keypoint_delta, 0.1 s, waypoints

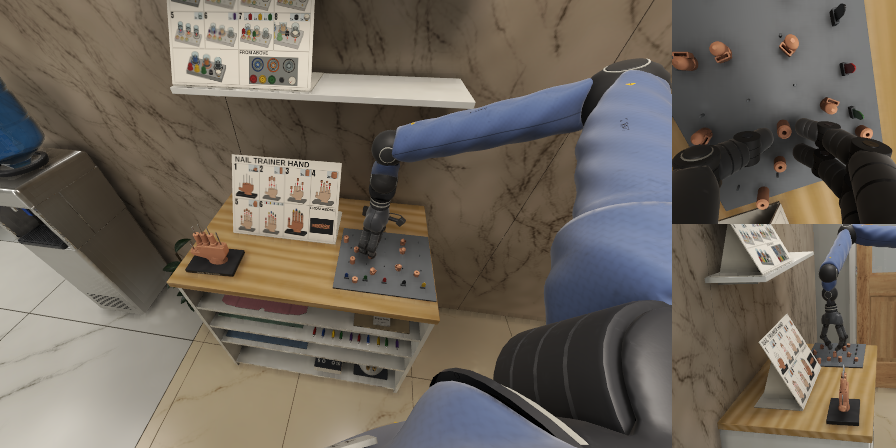R 124 681 600, -3 100 -6, -50 -7 -86, 22, tips 0 -23 177, 15 21 178, -15 21 178. Head -26 43. Camera 745, 0 69 72, 100 0 0

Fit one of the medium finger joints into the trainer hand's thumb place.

R501524501502501504498501496t500500500i500500500m500500500 E501500
